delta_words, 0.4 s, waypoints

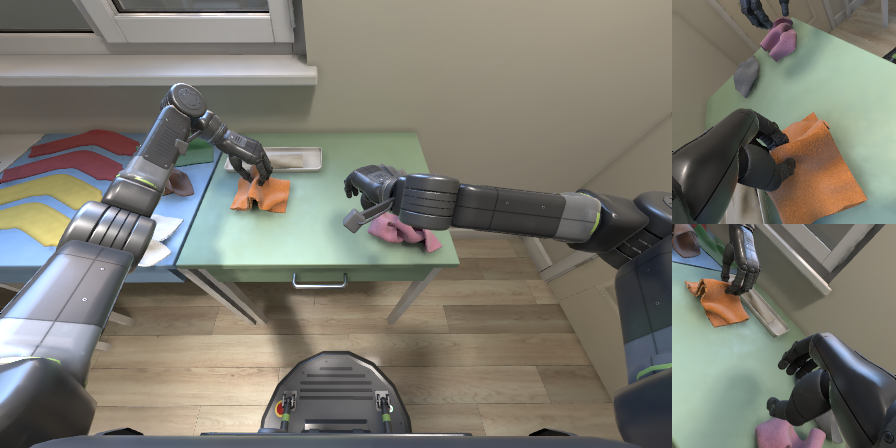R 48 409 345, -12 96 24, -40 -26 88, 41, tips 15 19 124, 21 75 125, 4 75 125, -12 75 122, -28 77 109. L -223 464 474, -1 100 0, -100 -1 4, 7, tips 17 -40 122, 21 -62 125, 4 -62 124, -12 -58 122, -28 -59 109. Base. Head 0 48. Camera 1290, 0 82 58, 100 0 0

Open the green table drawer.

R right 0 close 1t500500500i500500500m500500500r500500500l500501500 L right 1 up 34 near 3 tipaway 1 close 7t500487495i499510497m500504498r500501500l500499500 B500500500 E501500
